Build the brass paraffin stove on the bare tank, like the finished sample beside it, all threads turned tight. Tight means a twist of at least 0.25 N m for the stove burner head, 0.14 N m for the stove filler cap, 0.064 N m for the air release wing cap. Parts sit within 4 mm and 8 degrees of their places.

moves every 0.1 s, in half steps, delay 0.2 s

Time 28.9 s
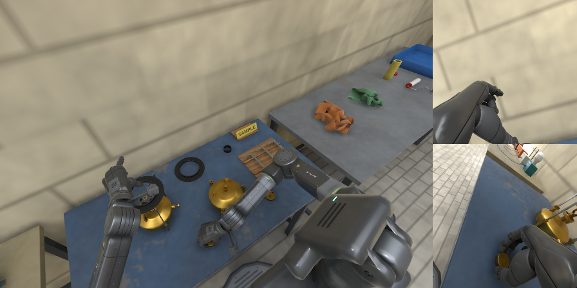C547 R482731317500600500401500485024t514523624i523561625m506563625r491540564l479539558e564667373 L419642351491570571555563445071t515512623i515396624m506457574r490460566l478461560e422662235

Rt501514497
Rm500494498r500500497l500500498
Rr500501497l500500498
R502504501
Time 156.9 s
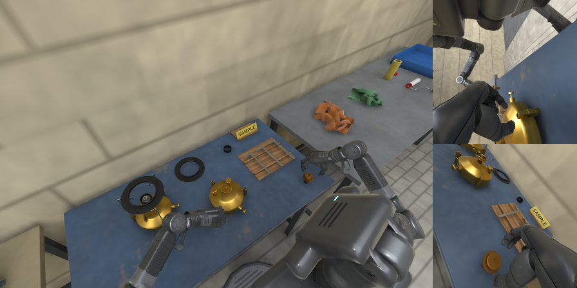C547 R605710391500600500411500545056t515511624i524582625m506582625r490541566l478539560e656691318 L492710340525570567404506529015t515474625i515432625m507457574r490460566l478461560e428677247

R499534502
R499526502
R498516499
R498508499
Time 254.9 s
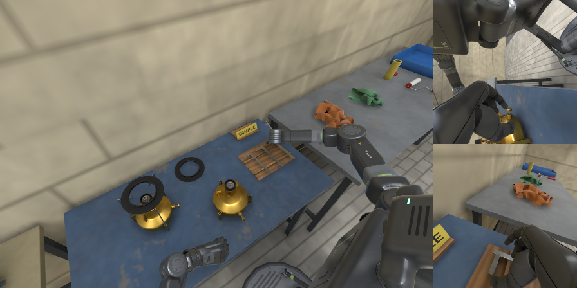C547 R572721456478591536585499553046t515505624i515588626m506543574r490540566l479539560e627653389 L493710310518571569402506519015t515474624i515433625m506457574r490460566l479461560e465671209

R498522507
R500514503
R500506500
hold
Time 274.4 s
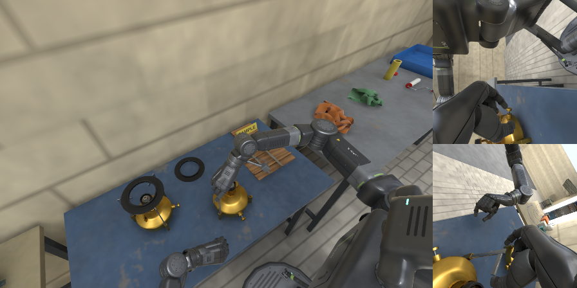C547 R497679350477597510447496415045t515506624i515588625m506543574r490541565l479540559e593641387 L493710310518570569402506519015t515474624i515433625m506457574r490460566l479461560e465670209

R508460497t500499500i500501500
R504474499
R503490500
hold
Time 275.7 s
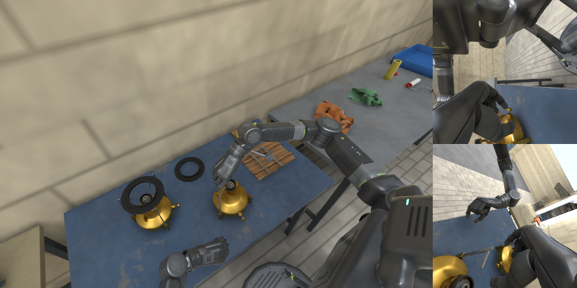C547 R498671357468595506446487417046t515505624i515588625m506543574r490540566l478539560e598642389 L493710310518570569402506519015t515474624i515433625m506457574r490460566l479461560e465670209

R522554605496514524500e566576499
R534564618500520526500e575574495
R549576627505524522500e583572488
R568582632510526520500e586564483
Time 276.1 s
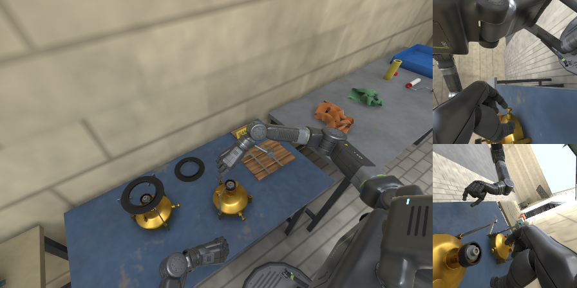C547 R500680375455589505443475422046t515505624i515588625m506543574r490540566l478539560e607654389 L493710310518570569402506519015t515474624i515433625m506457574r490460566l479461560e465670209

R587588636517528515500e589556478
R601588632520528510500e590544475
R613588627524528504500e586534473
R619578615526524500500e580522472
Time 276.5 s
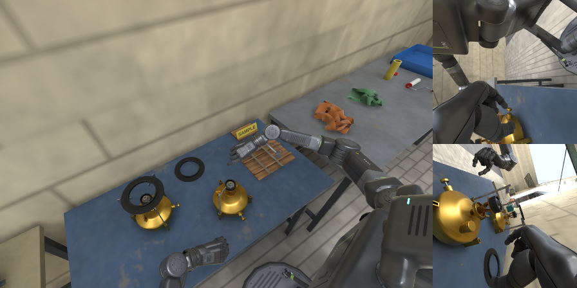C547 R515697403446582522432473432046t515505624i515588625m506543574r490540566l478539560e624668386 L493710310518570569402506519015t515474624i515433625m506457574r490460566l479461560e465670209

R622570603528522496500e576514473
R617556586527520492500e565506476
R605546572525516490500
R587532556521512491500
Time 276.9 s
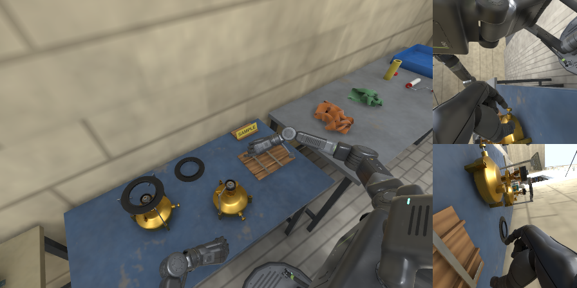C547 R539713428452576545421485441046t515505624i515588625m506543574r490540566l478539560e641673380 L493710310518571569402506519015t515474624i515433625m506457574r490460566l479461560e465670209

R568524541517508492500
R545514525511506494500
R521506511
hold
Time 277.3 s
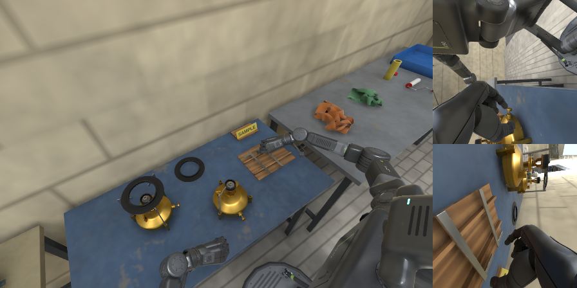C547 R558719440461571559416498446046t515505624i515588625m506543574r490540566l478539560e652672376 L493710310518571569402506519015t515474624i515433625m506457574r490460566l479461560e465670209

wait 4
R499498498
hold
hold
hold
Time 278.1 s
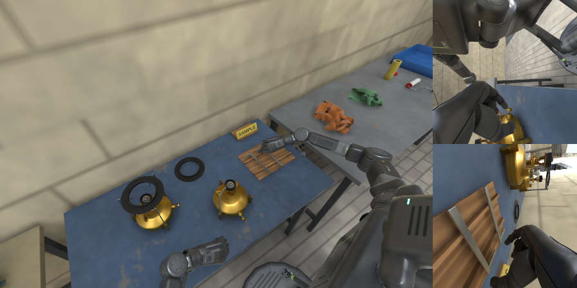C547 R558719440461571559416499446046t515505624i515588625m506543574r490540566l478539560e652672376 L493710310518571569402506519015t515474624i515433625m506457574r490460566l479461560e465670209

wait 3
R494506505
R486512511
R481522518
R479528522
R480530520
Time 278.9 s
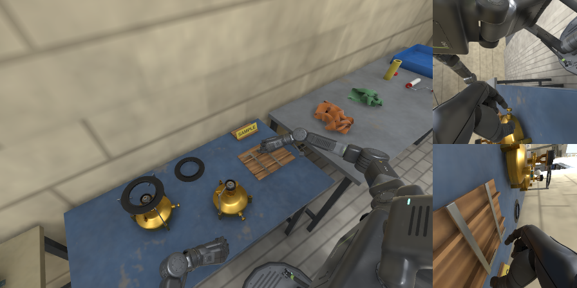C547 R556721442461571559416499446046t515505624i515588625m506543574r490540566l478539560e650673376 L493710310518571569402506519015t515474624i515433625m506457574r490460566l479461560e465670209

R487528516
R493520511
R497514505
hold
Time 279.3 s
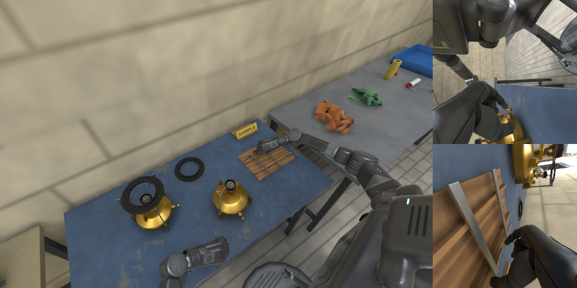C547 R553727446461571559416499446046t515505624i515588625m506543574r490540566l478539560e643678377 L493710310518571569402506519015t515474624i515433625m506457574r490460566l479461560e465670209

R500502500
Rt500502500i500498500
Rt500504500i500495500
Rt500504500
Rt500504500i500495500
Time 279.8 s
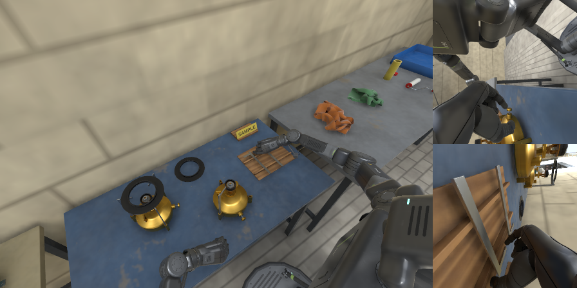C547 R553729446461571559416499446045t515506624i515587625m506543574r490540566l478539560e641679377 L493710310518571569402506519015t515474624i515433625m506457574r490460566l479461560e465670209

Rt500504500i500495500
Rt500504500i500495500
Rt500504500i500495500
Rt500499500i500499500
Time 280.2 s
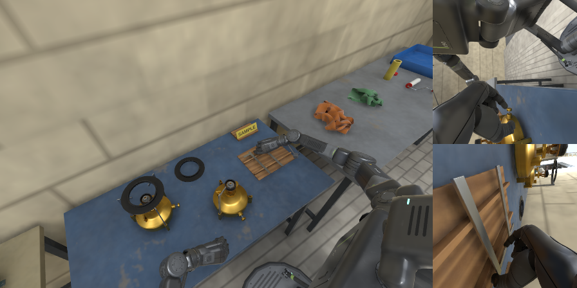C547 R553729446461571559416499446037t515511624i515581626m506543574r490540566l478539560e641679377 L493710310518571569402506519015t515474624i515433625m506457574r490460566l479461560e465670209

Rt500504500i500495500m500500499r500500499l501500499
Rt500506500i500494500m500500497r500500497l501500497
Rt500508499i500493499
Rm500500497r500500497l501500497
Rt501508499i501493499m500500497r500500497l500500497
Rm500500497
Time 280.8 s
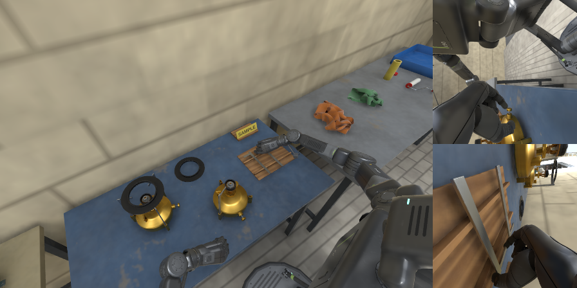C547 R553729446461571559416499446034t515512624i515579625m506543571r490540563l479539557e641679377 L493710310518571569402506519015t515474624i515433625m506457574r490460566l479461560e465670209

Rt500507500m500500497r500501497l500501498
hold
R500496500m500501498
Rm500501498r500501499l500501499
R500492500499500498500
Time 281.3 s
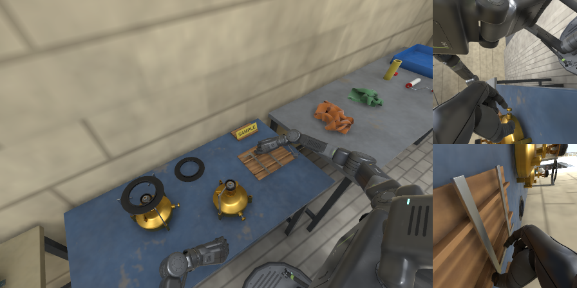C547 R553729446461571559416499446034t515512624i515579625m506544567r490541559l479540554e641679377 L493710310518571569402506519015t515474624i515433625m506457574r490460566l479461560e465670209

R500488500498500497500
R500474497496500495500
R503460495493500495500
R507438489489500493500
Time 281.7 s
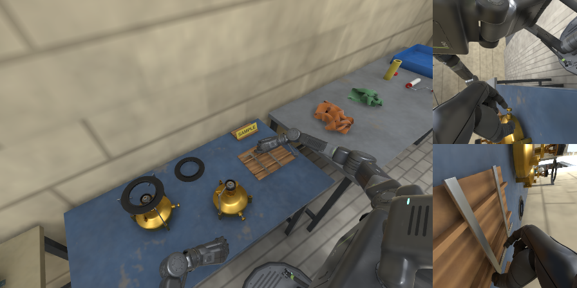C547 R553727446463572559416500446035t515512624i515579625m506544565r490542559l478541553e641678378 L493710310518571569402506519015t515474624i515433625m506457574r490460566l479461560e465670209

R510424484485500491500
R514414476484502490500
R520412467481502489500
R527414456481500489500
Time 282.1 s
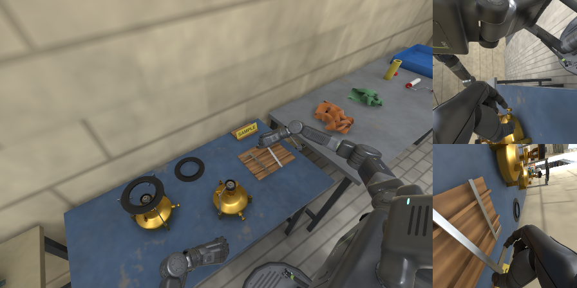C547 R554714444467578553415500447035t515512624i515579625m506544565r490542559l478541553e644672380 L493710310518571569402506519015t515474624i515433625m506457574r490460566l479461560e465670209

R530420448483500488500
R534428443484500490500
R535434442485500491500
R535442444488500494500e543456489
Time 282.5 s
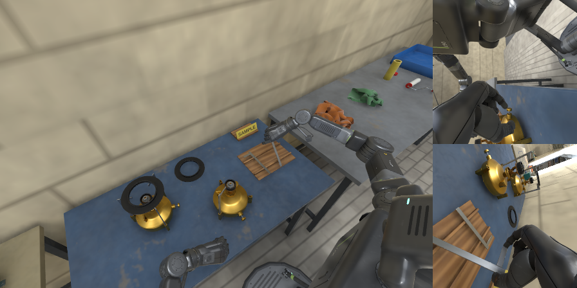C547 R560697434474587543415501447035t515512624i515579625m506544565r490542559l478541553e650662381 L493710310518571569402506519015t515474624i515433625m506457574r490460566l479461560e465670209

R532446450492500496500
R523450459495500497500
R518452468495504497500
R511458479490510497500
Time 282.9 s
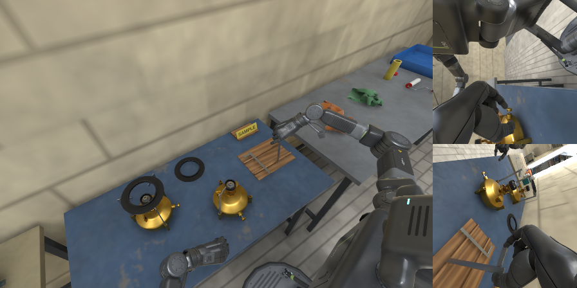C547 R568685422478590536415500448035t515512624i515579625m506544565r490542559l478541553e660652378 L493710310518571569402506519015t515474624i515433625m506457574r490460566l479461560e465670209

R507464487485518497500
R502474496478530495500
R498480501471538492500
R497486502467544490500
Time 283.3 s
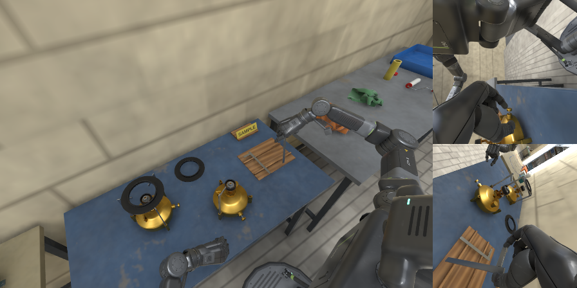C547 R570678418483594531410498456035t515512624i515579625m506544565r490542559l478541553e662650378 L493710310518571569402506519015t515474624i515433625m506457574r490460566l479461560e465670209

R497490502466544489500
R498492504470540491500
R497494502475532494500
R498496501483522495500
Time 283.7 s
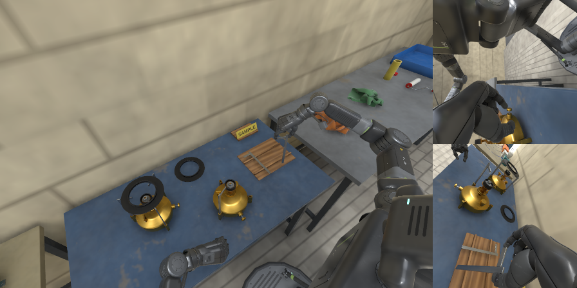C547 R570675418497600509401498489035t515512624i515579625m506544565r490542559l478541553e657651381 L493710310518571569402506519015t515474624i515433625m506457574r490460566l479461560e465670209

R500498500490512497500
R500498500496506498500
R500498500497504500500
hold
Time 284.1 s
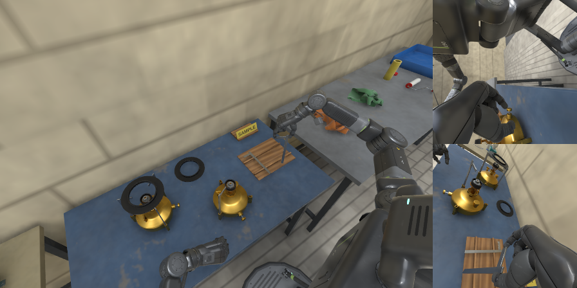C547 R570675418500600501400500500035t515512624i515579625m506544565r490542559l478541553e655651381 L493710310518571569402506519015t515474624i515433625m506457574r490460566l479461560e465670209

hold
hold
hold
hold
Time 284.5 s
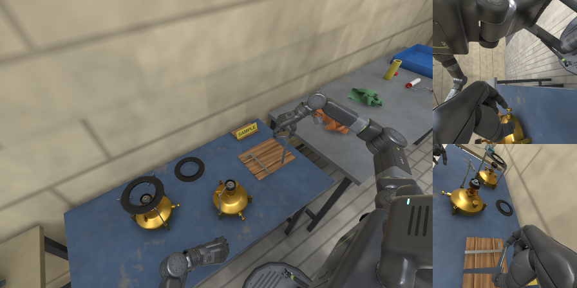C547 R570675419500600500400500501035t515512624i515579625m506544565r490542559l478541553e655651381 L493710310518571569402506519015t515474624i515433625m506457574r490460566l479461560e465670209

hold
hold
R500498497t501514498i501487498
R498498497500502500500t502523497i502478496
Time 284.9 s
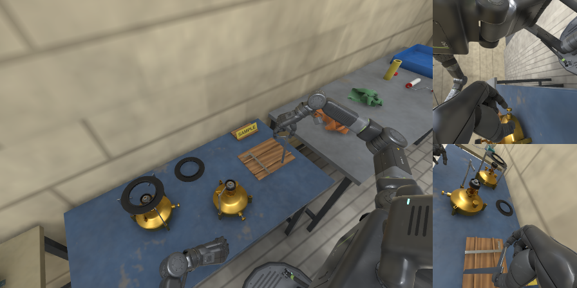C547 R570675419500600500400500501035t515512624i515579625m506544565r490542559l478541553e655651381 L493710310518571569402506519015t515474624i515433625m506457574r490460566l479461560e465670209

R495498494499506498500t502527495i503474494m500500499r499501499l500501499
R490498490498510497500t502528495i503473494m500500498r499501498
R482498484496518495500l500501499
R471498477496526495500r500501498l500500499
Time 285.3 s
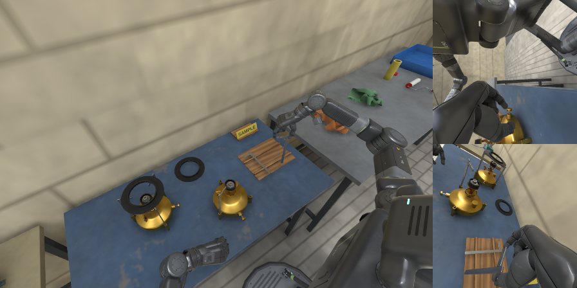C547 R569675418501600499400501504033t515513624i516578625m506544565r490542558l478541552e655651381 L493710310518571569402506519015t515474624i515433625m506457574r490460566l479461560e465670209

R461498467494538492500m500501499
R452500459491546489500
R446500454490552487500
R442498452490556487500
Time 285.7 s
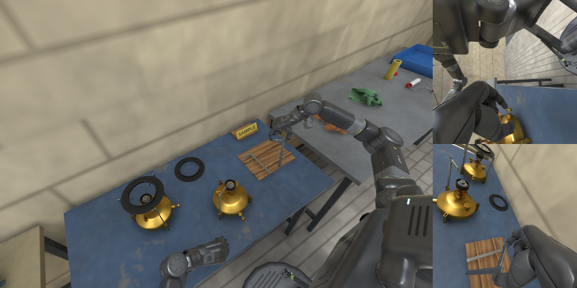C547 R563675412505600495403506525034t515513624i516578625m506545563r490543556l478542551e653651383 L493710310518571569402506519015t515474624i515433625m506457574r490460566l479461560e465670209

R440498450490558487500
R442500452490558487500
R440500450490558487500e411496519
R442502452490558487500
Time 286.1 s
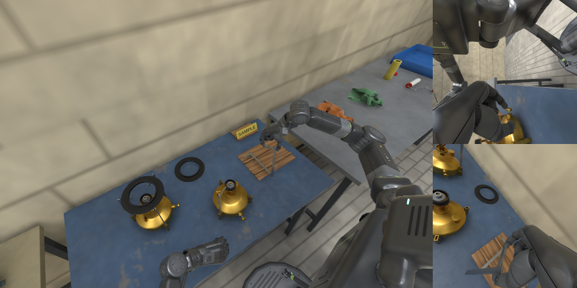C547 R550675401510598483425519563034t515513625i516578625m506545563r490543556l478541551e636653388 L493710310518571569402506519015t515474624i515433625m506457574r490460566l479461560e465670209

R443506451490558487500
R447510452490556487500e414480507
R455508459491548489500e430468505
R465506469494538492500e447470501
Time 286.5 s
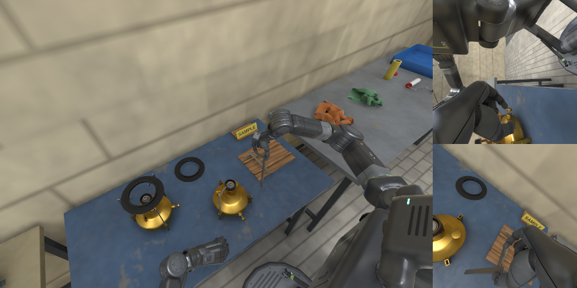C547 R539676391510596473454528584034t515513625i516578625m506545563r490543556l478541551e622653390 L493710310518571569402506519015t515474624i515433625m506457574r490460566l479461560e465670209

R478506479495524494500e466482499
R487504487496514498500e479484499
R494502492497508500500e493486501
Re496486501
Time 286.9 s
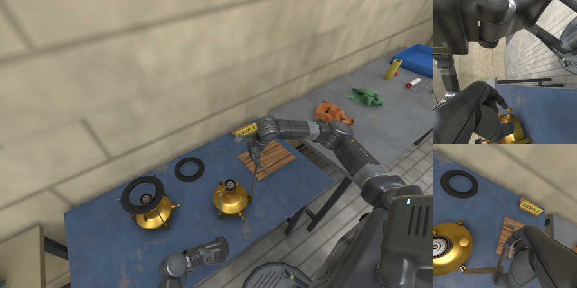C547 R533678385509594467477534591034t515513625i516578625m506545563r490543556l478541551e610647390 L493710310518570569402506519015t515474624i515433625m506457574r490460566l479461560e465670209

R499498498499502498500
hold
hold
hold
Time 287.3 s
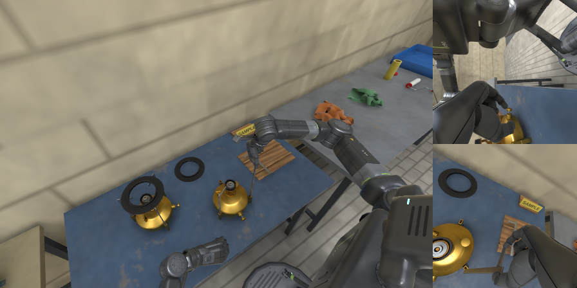C547 R532678385508594466480535592034t515513625i516578625m506545563r490543556l478541551e608645390 L493710310518570569402506519015t515474624i515433625m506457574r490460566l479461560e465670209

hold
hold
hold
hold
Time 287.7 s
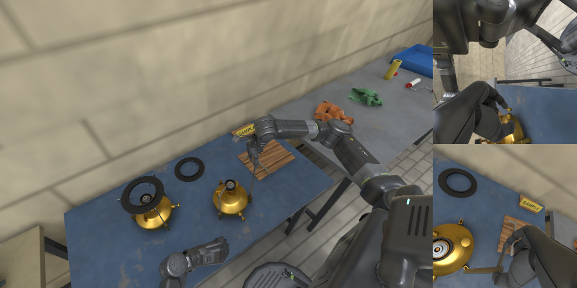C547 R532678385508594466480535592034t515513625i516578625m506545563r490543556l478541551e608645390 L493710310518570569402506519015t515474624i515433625m506457574r490460566l479461560e465670209

hold
R503500500
hold
hold
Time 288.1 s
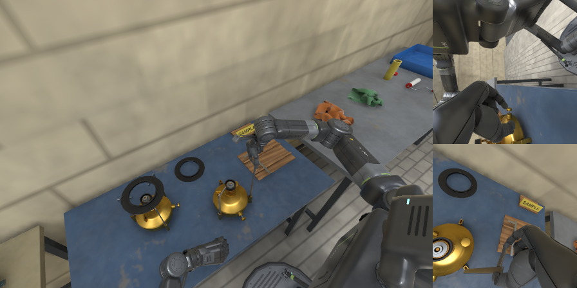C547 R532678385508594466480535592034t515513625i516578625m506545563r490543556l478541551e608645390 L493710310518570569402506519015t515474624i515433625m506457574r490460566l479461560e465670209

hold
Re504488502
R502502499
R502504499e503488500
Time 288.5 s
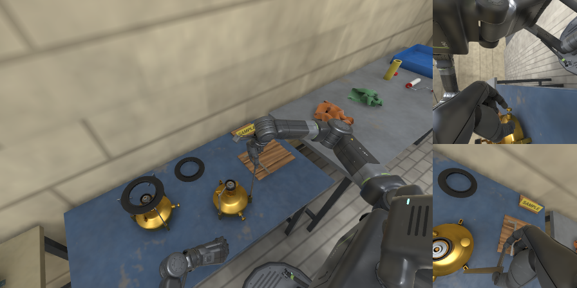C547 R532678385508594466480535592034t515513625i516578625m506545563r490543556l478541551e608645390 L493710310518571569402506519015t515474624i515433625m506457574r490460566l479461560e465670209

R500504500e506488501
R501504502
R501508502500502500500
R502506499
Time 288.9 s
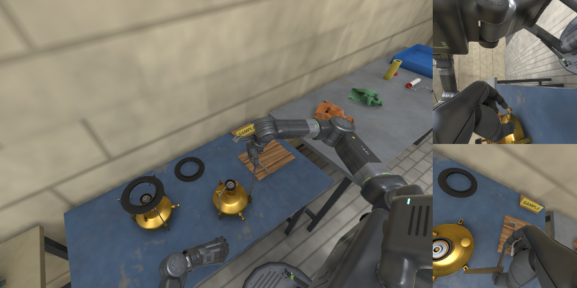C547 R532679385508594466480535592034t515513625i516578625m506545563r490543556l478541551e609642391 L493710310518570569402506519015t515474624i515433625m506457574r490460566l479461560e465670209

R499506498500498500500t503528494
R493504501500490500500
R483502501500478500500
R469502496498458501500
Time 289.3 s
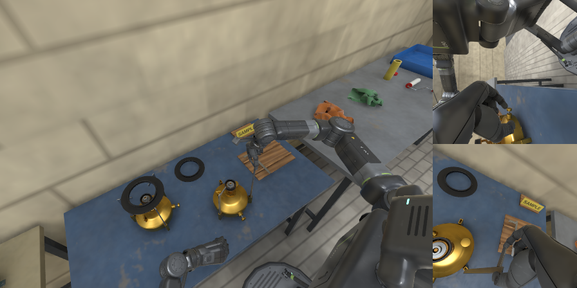C547 R531680385509594466479535591034t515513624i516578625m506545563r490543556l478541551e609643391 L493710310518571569402506519015t515474624i515433625m506457574r490460566l479461560e465670209

R458500492498442501500
R453500489501434502500
R452500482501432502500
R456502476500432500500e467498493
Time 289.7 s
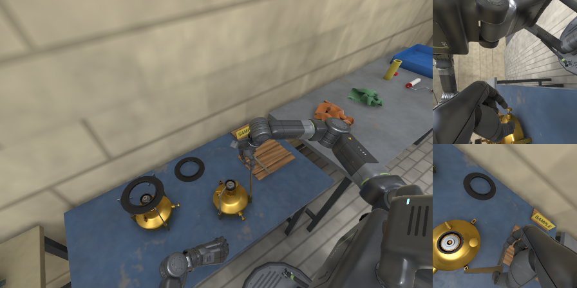C547 R525681384519594470451535580033t516514624i515578625m506545563r490543556l478541551e606643390 L493710310518571569402506519015t515474624i515433625m506457574r490460566l479461560e465670209

R458502472500432500500e467494493
R461502467500432500500e464510490
R466500463498432501500
R472500461498434501500
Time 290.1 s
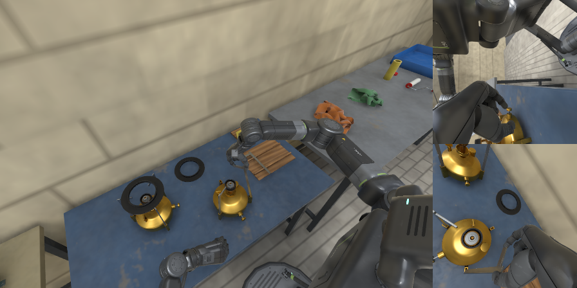C547 R515681379532594485417535543033t516514624i515578625m506545563r490543556l478541551e596643388 L493710310518571569402506519015t515474624i515433625m506457574r490460566l479461560e465670209

R477500465501442502500
R483498472501460502500
R492496483501480504500
R510492487504494512500
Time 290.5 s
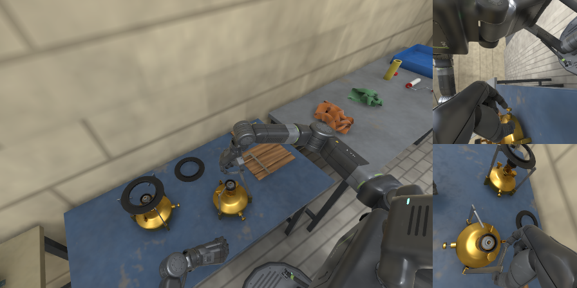C547 R510681373535594498407535509033t516514624i515578625m506545563r490543556l478541551e591645386 L493710310518571569402506519015t515474624i515433625m506457574r490460566l479461560e465670209

R526488485509498518500
R533486484512500521500
R529488485508500519500
R518492491504500512500
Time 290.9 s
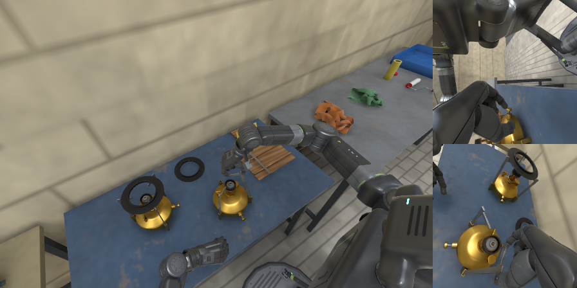C547 R512680370526596504404526504033t516514624i516578625m506545563r490543556l478541551e595646387 L493710310518570569402506519015t515474624i515433625m506457574r490460566l479461560e465670209

hold
hold
R500500497
hold
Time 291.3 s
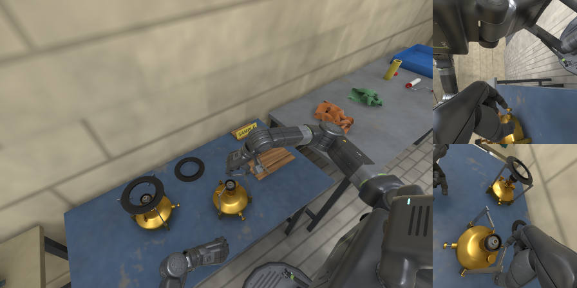C547 R515678369519598507402519505033t516514624i516578625m506545563r490543556l478541551e601647389 L493710310518570569402506519015t515474624i515433625m506457574r490460566l479461560e465670209

hold
hold
R510498497502498506500t501525495i502474494
R519496492506498513500t501522496i502477495
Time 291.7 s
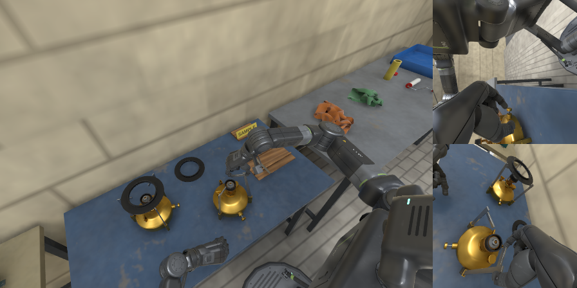C547 R515679369520598507402519505033t516514624i516578625m506545563r490543556l478541551e601647389 L493710310518570569402506519015t515474624i515433625m506457574r490460566l479461560e465670209

R533496487507498522500t501520497i502480496
R538498483509498524500t501518497i502481497
R536506484509498521500t501517498i502482497
R526510487508498517500t500516498i501483498
